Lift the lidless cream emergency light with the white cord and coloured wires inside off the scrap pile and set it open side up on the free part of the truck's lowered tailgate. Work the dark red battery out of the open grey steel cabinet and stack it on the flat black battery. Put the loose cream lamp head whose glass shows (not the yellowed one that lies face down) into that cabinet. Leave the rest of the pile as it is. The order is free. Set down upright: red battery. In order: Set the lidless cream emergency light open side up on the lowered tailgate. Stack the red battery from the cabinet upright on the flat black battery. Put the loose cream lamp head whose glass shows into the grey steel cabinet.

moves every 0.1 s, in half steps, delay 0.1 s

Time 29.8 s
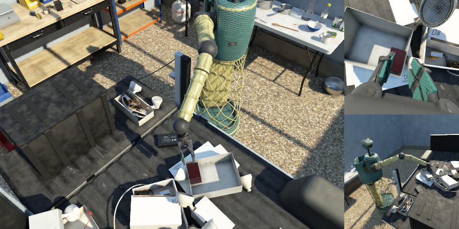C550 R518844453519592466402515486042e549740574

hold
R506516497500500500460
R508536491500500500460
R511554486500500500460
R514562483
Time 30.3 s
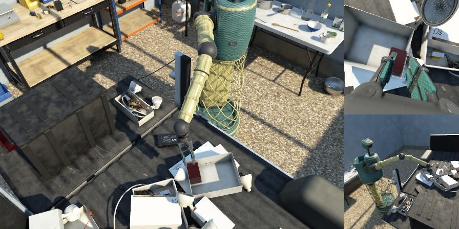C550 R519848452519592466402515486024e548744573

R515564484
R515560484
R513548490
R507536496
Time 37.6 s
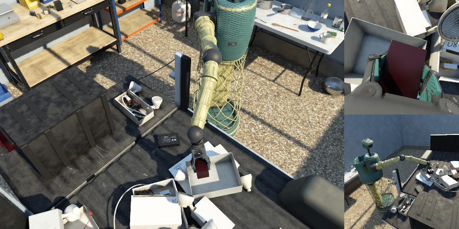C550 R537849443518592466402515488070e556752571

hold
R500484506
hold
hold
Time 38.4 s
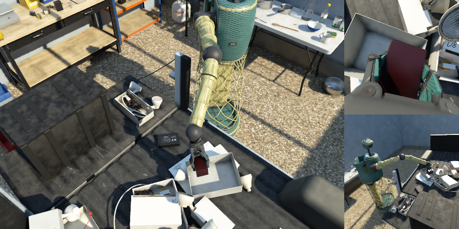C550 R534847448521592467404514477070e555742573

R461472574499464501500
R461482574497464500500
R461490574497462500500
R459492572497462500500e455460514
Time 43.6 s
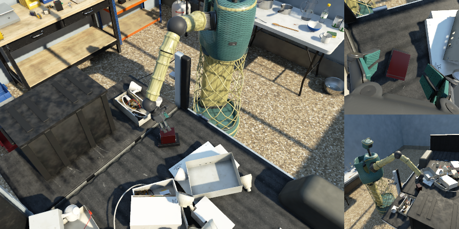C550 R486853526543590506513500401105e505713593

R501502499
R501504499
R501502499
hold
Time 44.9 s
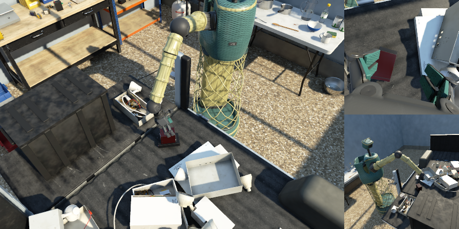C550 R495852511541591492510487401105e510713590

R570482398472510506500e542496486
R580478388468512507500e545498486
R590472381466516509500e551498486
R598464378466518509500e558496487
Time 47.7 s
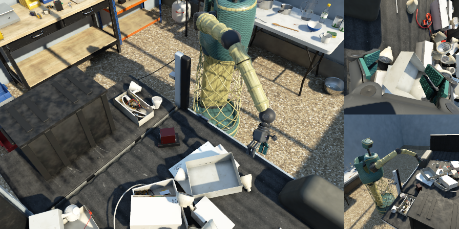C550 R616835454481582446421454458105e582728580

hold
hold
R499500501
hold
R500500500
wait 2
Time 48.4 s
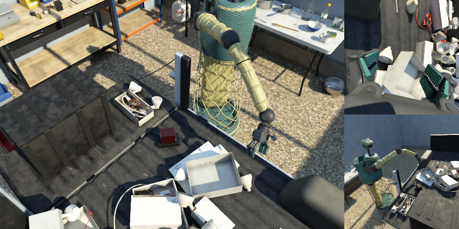C550 R616835454481582446421454458105e582728580

R500502500
R500508500e500508500
R500520500e500520500
R500532500e500532500
R500542500e500538500
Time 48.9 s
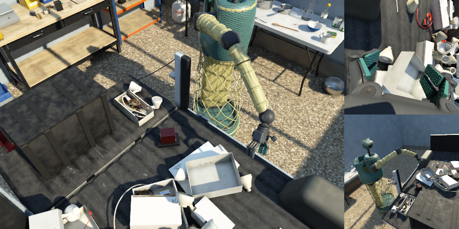C550 R616837454481582446421454458105e582730580

R500542500e500538500
R501538501e501536501
R501536501e501536501
R499534501e499534501
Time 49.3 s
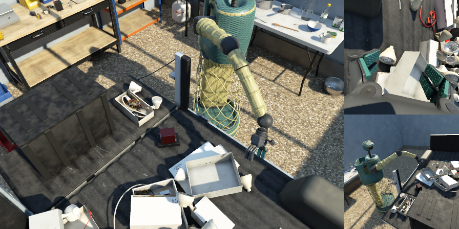C550 R616846454481582446421454458105e582739580

R499536501e499536501
R500538500e500540500
R500540500e500540500
R500538500e500538500
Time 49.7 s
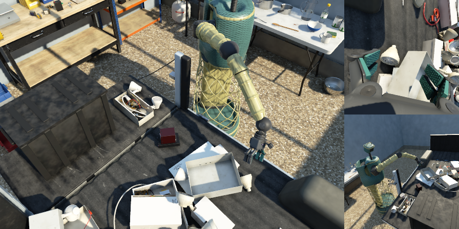C550 R616856454481582446421454458105e582749580

R501538501e500538500
R500534500e500536500
R500532500e499534501
R500536500e500536500
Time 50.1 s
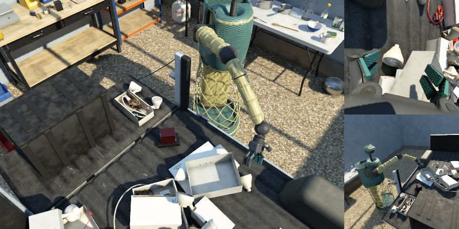C550 R615864454481582446421454458105e582757580

R500534500e500534500
R500530500e500532500
R501532501e499532501
R501534501e500534500
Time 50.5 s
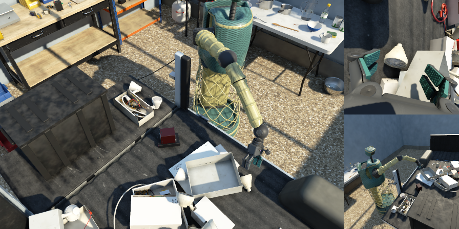C550 R616871454481582446421454458105e582763580

R500530500e500530503
R500520500e499526504
R500508500e497514503
hold
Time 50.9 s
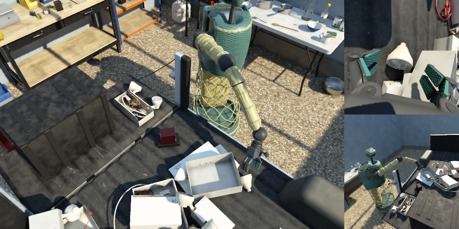C550 R616877454481582446421454458105e582770580

R500498500
hold
hold
R500516489503500500500
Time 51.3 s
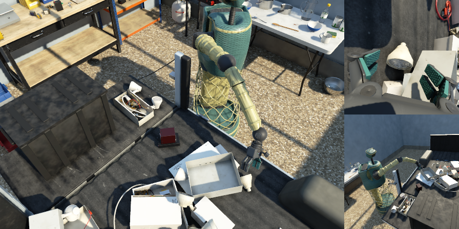C550 R616877454481582446421454458105e582770580

R497530477506500503500
R494544469509500503500
R494544466507498501500
R494540472504498501500
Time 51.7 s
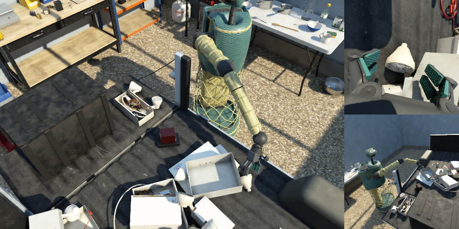C550 R615884449480584450422455456105e580786576

R496534479501500501500
R496532482
R494532480
R491530483
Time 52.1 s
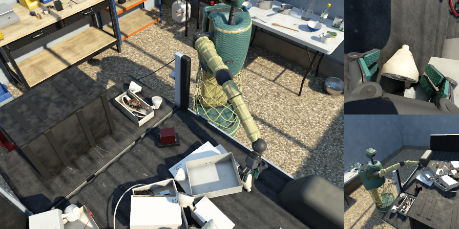C550 R614891444480585451423456455105e581796574

R494526486
R497514492
hold
hold
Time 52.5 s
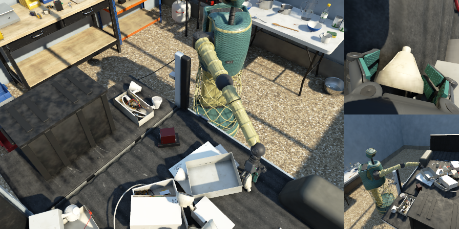C550 R613896441480585451422456455105e581805574

R499502499500500500460
R499502499500500500460
R499502499499500501460
R500508500499500501460
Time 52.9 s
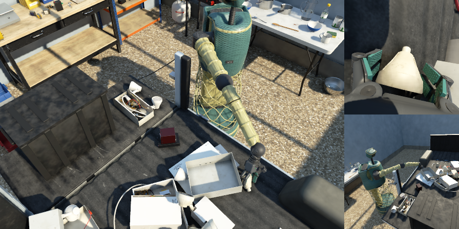C550 R612895441480585451422456455091e581805574

R503508500500500500490
R500508500499500499490
R500508500499500499490
R501508499500500500500
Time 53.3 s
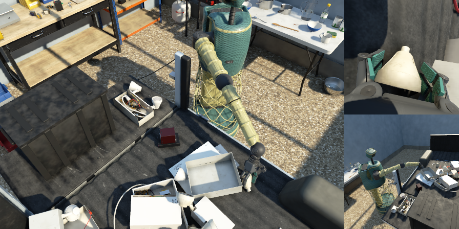C550 R612895441480585451423455455090e581805574

hold
R503508500
hold
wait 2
R507492504
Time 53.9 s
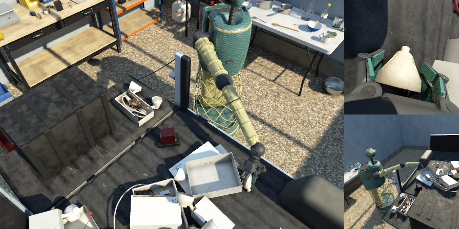C550 R612895441479585451423455455090e581805574

R513474510
R516452513
R516436515
R511428511e503438508
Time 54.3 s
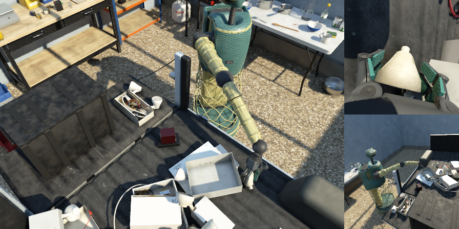C550 R615887444480585451423455455089e581795575

R507420507e501438510
R504410504e496440510
R500402503e490442510
R499398501e490446510
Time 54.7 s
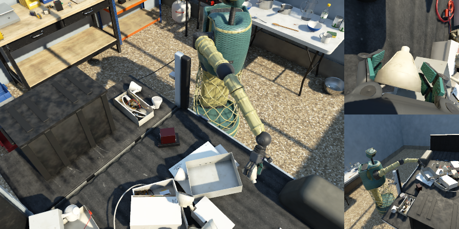C550 R616871444480585451423455455089e581784576

R501402501e493450513
R501406501e494456511
R500414500e497464511
R500436500
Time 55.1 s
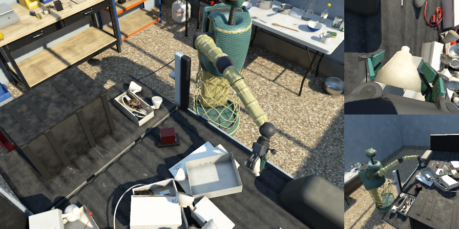C550 R616849445480585451423455455089e579772579

R500458500
R500480500
hold
hold
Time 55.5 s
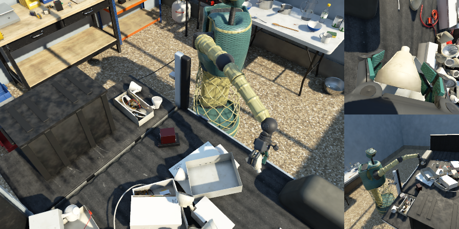C550 R616842445480585451423455455089e579769580

R500498500
R497498500
R482500502501510499500
R462502504503520494500
R446504506504526493500
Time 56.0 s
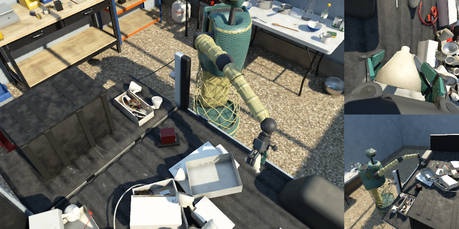C550 R613842445478585453420457459089e578769580

R435504506506532491500
R435506506506534491500
R434506507506534491500
R434506507506536491500
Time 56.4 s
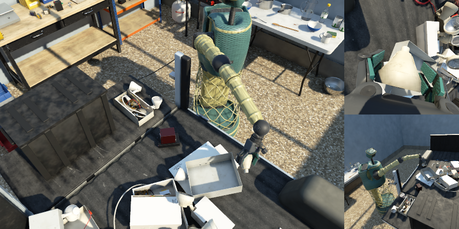C550 R597843446473589463409464481089e571770578

R432504506506536491500e483516492
R432506506506534491500
R435504506504534493500
R434504507506536491500
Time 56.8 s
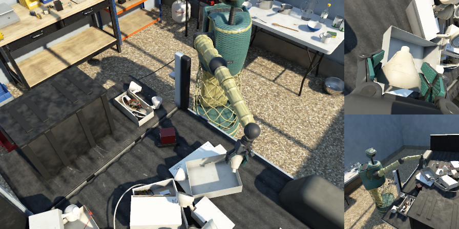C550 R584845447471592473404470502089e568772577

R432504506506536491500
R435510506506534491500
R436516507504534493500
R442534510504532493500
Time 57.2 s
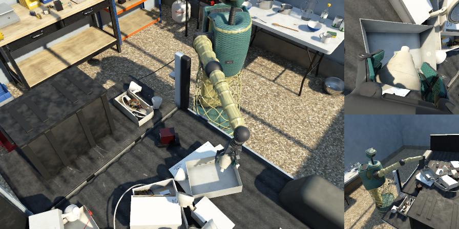C550 R570847448471595484407476527089e562778575

R453554510506528494500
R476572510504518496500
R497580509501508499500
R510578510
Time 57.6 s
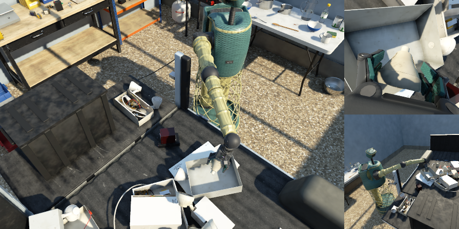C550 R561862450473596492412479543089e556789572

R513576510e506520497
R513562507
R510544504
R506526503
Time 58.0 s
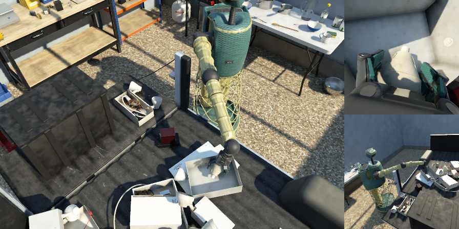C550 R564876452473596492412479543089e558793572

R504522504
R504522504
R503520503
R501510501
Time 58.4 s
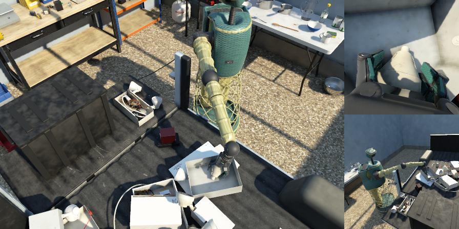C550 R565881452473596492412479543090e558795571

hold
hold
R501508501500500500513
hold
hold
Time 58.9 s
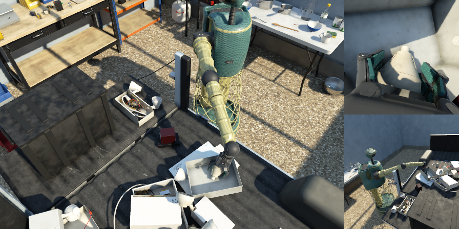C550 R565881453473596492412479543092e558795571

hold
R500488500
R499474499
R497452497
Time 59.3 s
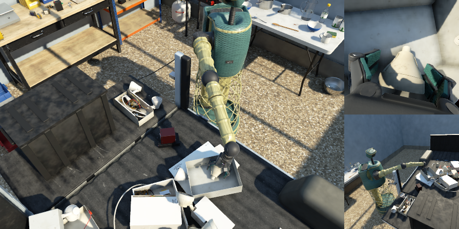C550 R565881453473596492412479543103e558795571

R497430497
R497414500
R497408500
R500406506e501448510
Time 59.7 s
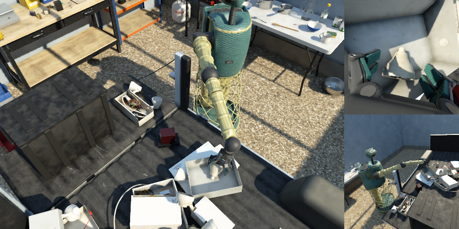C550 R564867452473596492412479543103e557788573

R501406513e499434516
R503408520e493428518
R504416524e492432520
R503434520
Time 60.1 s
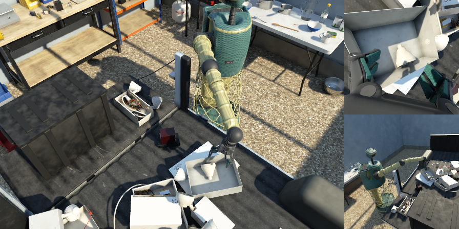C550 R564844455473596492412479543103e555770577

R503454514
R501474507
R500490503
hold
